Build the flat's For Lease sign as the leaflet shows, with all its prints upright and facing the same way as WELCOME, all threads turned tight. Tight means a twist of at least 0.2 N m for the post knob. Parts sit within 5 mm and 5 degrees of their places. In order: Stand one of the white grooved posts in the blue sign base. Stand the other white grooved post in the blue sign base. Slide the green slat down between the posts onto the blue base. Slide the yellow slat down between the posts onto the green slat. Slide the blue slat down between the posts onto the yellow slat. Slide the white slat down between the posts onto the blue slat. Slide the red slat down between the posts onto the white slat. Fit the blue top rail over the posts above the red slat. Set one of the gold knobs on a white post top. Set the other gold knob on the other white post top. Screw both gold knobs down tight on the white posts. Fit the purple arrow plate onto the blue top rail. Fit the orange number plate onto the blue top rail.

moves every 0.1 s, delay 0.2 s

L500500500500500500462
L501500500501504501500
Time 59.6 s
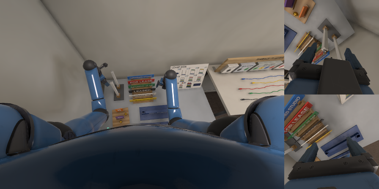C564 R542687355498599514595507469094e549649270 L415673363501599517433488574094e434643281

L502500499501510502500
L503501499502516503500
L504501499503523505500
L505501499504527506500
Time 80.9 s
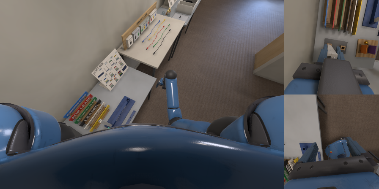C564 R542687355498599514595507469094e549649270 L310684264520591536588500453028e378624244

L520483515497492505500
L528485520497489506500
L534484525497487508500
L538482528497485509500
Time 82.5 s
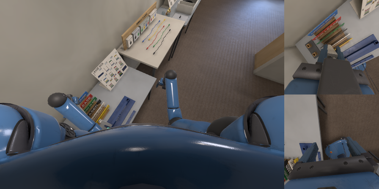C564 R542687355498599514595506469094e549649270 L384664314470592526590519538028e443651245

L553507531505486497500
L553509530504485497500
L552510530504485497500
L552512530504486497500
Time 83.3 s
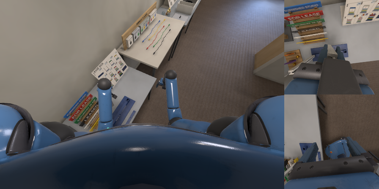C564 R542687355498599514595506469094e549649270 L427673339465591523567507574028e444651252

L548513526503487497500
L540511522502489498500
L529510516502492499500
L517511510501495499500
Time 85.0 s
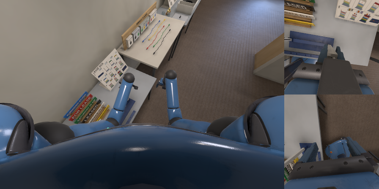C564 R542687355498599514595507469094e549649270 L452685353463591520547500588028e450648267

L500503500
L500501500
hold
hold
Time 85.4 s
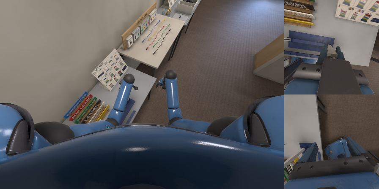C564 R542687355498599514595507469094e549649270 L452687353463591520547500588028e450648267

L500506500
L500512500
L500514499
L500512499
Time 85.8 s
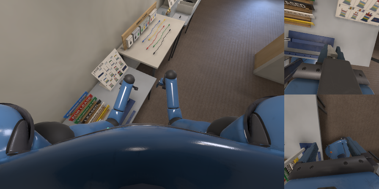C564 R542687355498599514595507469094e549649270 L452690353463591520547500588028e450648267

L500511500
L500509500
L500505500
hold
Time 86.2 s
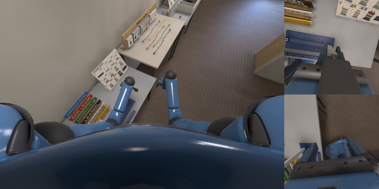C564 R542687355498599514595507469094e549649270 L452695353463591520547500588028e450649266

hold
L500501500500499500528
hold
hold
hold
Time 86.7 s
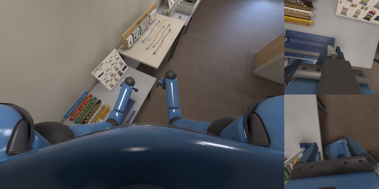C564 R542687355498599514595507469094e549649270 L452695353463591520546500589028e450649266

L500500500
hold
hold
hold
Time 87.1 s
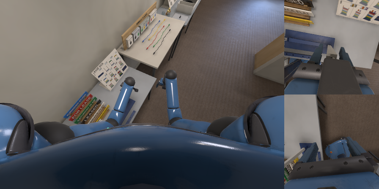C564 R542687355498599514595507469094e549649270 L452696353463591519546500589056e450649266

hold
hold
hold
hold
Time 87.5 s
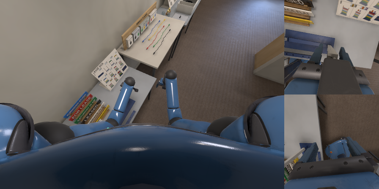C564 R542687355498599514595507469094e549649270 L452696353463591520546500589056e450649266

L502495498
L506485496
L509475495500501499480
L511467495500502499500
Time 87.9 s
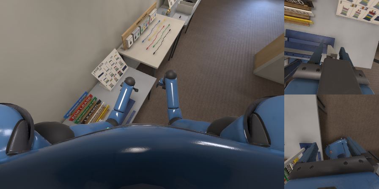C564 R542687355498599514595507469094e549649270 L453694353463591519546500589056e450649266

L505466500499506499500
L493470508497511499500
L480475514496517498500
L470478517496523496500
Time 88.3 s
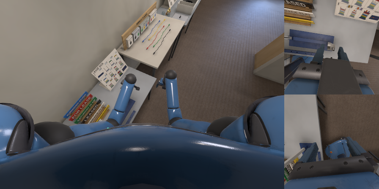C564 R542687355498599514595507469094e549649270 L456680352466591521552500585036e450648268

L461487514496526496500
L454500507497526497500
L451515498498524497500
L451527490498521497500
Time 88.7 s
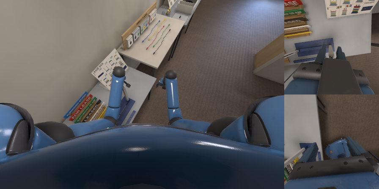C564 R542687355498599514595507469094e549649269 L441673358479594525578501562036e445648269

L452534485499519498500
L453535483499518499500
L453534482499518499500
L452534482500518499500
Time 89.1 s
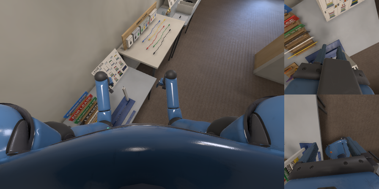C564 R542687355498599514595507469094e549649270 L417687353493596528595498531036e439650261

L451533481500518500500
L451532480500518501500
L451530479501518501500
L450529478501518501500
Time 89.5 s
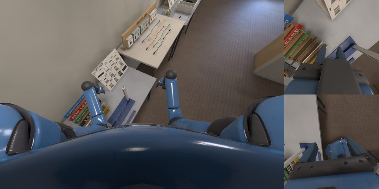C564 R542687355498599514595507469094e549649270 L395702344502596528600496504036e435650259

L450528477501519501500
L450528477501519502500
L453527478501517502500
L457524480501516502500
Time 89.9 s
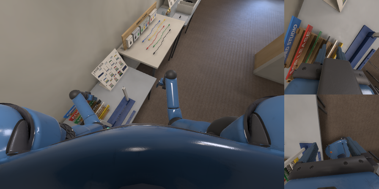C564 R542687355498599514595507469094e549649270 L373715334510595529597498475036e425648262

L465519484501513502500
L475513489501509501500
L486507493500505501500
hold
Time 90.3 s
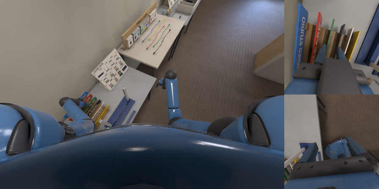C564 R542687355498599514595507469094e550649270 L359724327514595528591499458036e412643267

hold
L501499500500500500500
hold
hold
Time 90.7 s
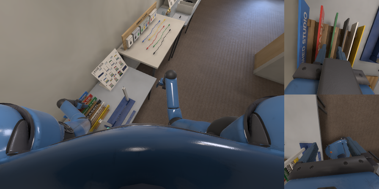C564 R542687355498599514595507469094e549649270 L356725325514595528590500456036e411642267

L499509500
L500519500
L500522500
L500520501500501501500
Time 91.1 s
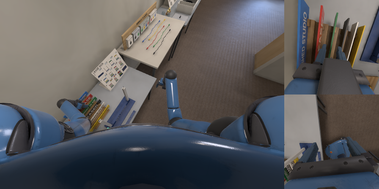C564 R542687355498599514595507469094e549649270 L356728326514595528590500456036e409641268

L500519500
L500517500500500500500
L499509500
L500502499
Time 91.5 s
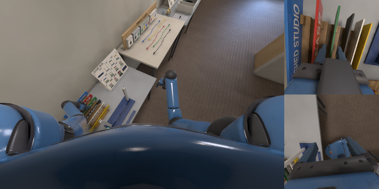C564 R542687355498599514595507469094e549649270 L356737326514595528589500455036e403637272

L500500499
hold
hold
L500500500500500500464
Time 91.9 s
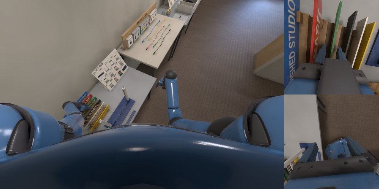C564 R542687355498599514595507469094e549649270 L356738326514595528589500455036e402637273

hold
hold
hold
hold
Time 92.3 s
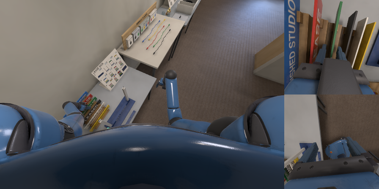C564 R542687355498599514595507469094e549649270 L356738326514595528589500455026e402637273

hold
L500498500
L500489500
L501480500
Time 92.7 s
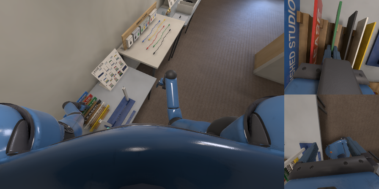C564 R542687355498599514595507469094e549649270 L356738326514595528589500455009e402637273

L503473500
L507469500
L518467501
L530467502501500500500
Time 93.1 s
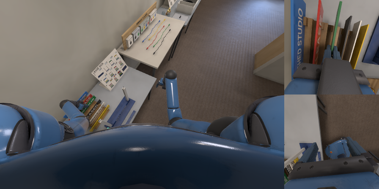C564 R542687355498599514595507469094e549649270 L357727326514595528589500455009e411642267

L541466502502501500500
L547464502502501499500
L549463502502501499500
L550463502
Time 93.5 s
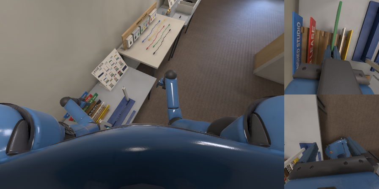C564 R542687355498599514595506469094e549649270 L374712327513595529589502455009e427649258

L551464501
L551465500
L552466499500501499500
L552468498
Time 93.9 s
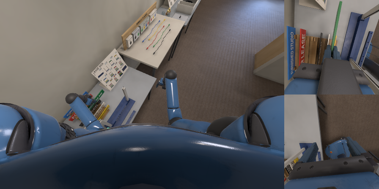C564 R542687355498599514595506469094e549649270 L396695327513594530589502454009e439651249

L553469497
L554470496499501499500
L554472495
L551475495499500499500
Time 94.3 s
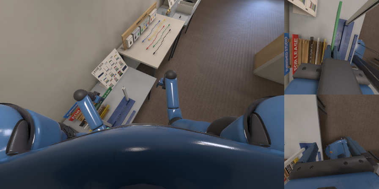C564 R542687355498599514595507469094e549649270 L419681326513595529589502454009e445651241

L543479496499500499500
L534485496
L521496498499500499500
L511505499
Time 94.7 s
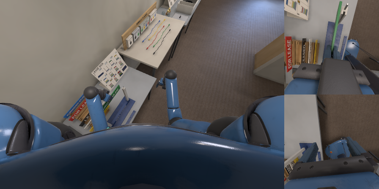C564 R542687355498599514595507469094e549649270 L438672324514595529589501454009e445651237

L505505500
hold
hold
L500500500
